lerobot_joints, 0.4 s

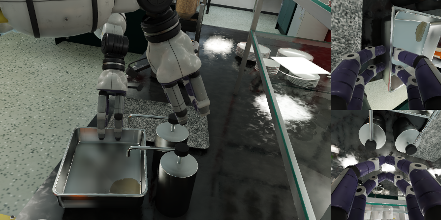R joints 121 -3 -119 42 -52 70 102, 969 42 1210, 37 20 -91, -46 89 0, 0, tips 30 -11 234, 29 8 234, -29 10 234, -29 -9 234. L joints 120 47 -123 113 -61 39 -22, 687 156 972, 18 -56 -81, 25 -77 58, 1, tips 29 14 233, 29 -13 233, -29 -13 233, -29 13 233. Torso joints 588. Camera 1007 -610 1606, -14 84 -53, 97 23 11
{"right_j1.pos": 121.1, "right_j2.pos": -3.0, "right_j3.pos": -119.4, "right_j4.pos": 42.3, "right_j5.pos": -52.0, "right_j6.pos": 70.3, "right_j7.pos": 101.9, "right_grip.pos": 0, "right_thumb_x.pos": 29.5, "right_thumb_y.pos": -10.9, "right_thumb_z.pos": 233.8, "right_index_x.pos": 29.5, "right_index_y.pos": 8.1, "right_index_z.pos": 233.7, "right_middle_x.pos": -29.5, "right_middle_y.pos": 9.5, "right_middle_z.pos": 234.1, "right_ring_x.pos": -29.5, "right_ring_y.pos": -9.4, "right_ring_z.pos": 234.1, "left_j1.pos": 120.1, "left_j2.pos": 46.8, "left_j3.pos": -123.5, "left_j4.pos": 112.5, "left_j5.pos": -61.5, "left_j6.pos": 38.9, "left_j7.pos": -22.1, "left_grip.pos": 0, "left_thumb_x.pos": 29.5, "left_thumb_y.pos": 13.5, "left_thumb_z.pos": 233.4, "left_index_x.pos": 29.5, "left_index_y.pos": -13.0, "left_index_z.pos": 232.6, "left_middle_x.pos": -29.5, "left_middle_y.pos": -13.1, "left_middle_z.pos": 233.0, "left_ring_x.pos": -29.5, "left_ring_y.pos": 13.3, "left_ring_z.pos": 233.0, "t1.pos": 588.1}

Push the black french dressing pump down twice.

{"right_j1.pos": 120.3, "right_j2.pos": -8.9, "right_j3.pos": -117.3, "right_j4.pos": 39.1, "right_j5.pos": -52.0, "right_j6.pos": 70.9, "right_j7.pos": 101.4, "right_grip.pos": 0, "right_thumb_x.pos": 29.5, "right_thumb_y.pos": 0.1, "right_thumb_z.pos": 228.8, "right_index_x.pos": 29.5, "right_index_y.pos": -9.9, "right_index_z.pos": 225.7, "right_middle_x.pos": -29.5, "right_middle_y.pos": -9.5, "right_middle_z.pos": 225.1, "right_ring_x.pos": -29.5, "right_ring_y.pos": 9.6, "right_ring_z.pos": 225.1, "left_j1.pos": 119.4, "left_j2.pos": 47.9, "left_j3.pos": -123.0, "left_j4.pos": 113.0, "left_j5.pos": -61.2, "left_j6.pos": 37.7, "left_j7.pos": -23.1, "left_grip.pos": 0, "left_thumb_x.pos": 29.4, "left_thumb_y.pos": -4.4, "left_thumb_z.pos": 225.0, "left_index_x.pos": 29.5, "left_index_y.pos": 12.0, "left_index_z.pos": 221.4, "left_middle_x.pos": -29.5, "left_middle_y.pos": 14.2, "left_middle_z.pos": 219.9, "left_ring_x.pos": -29.5, "left_ring_y.pos": -13.8, "left_ring_z.pos": 219.6, "t1.pos": 588.2}
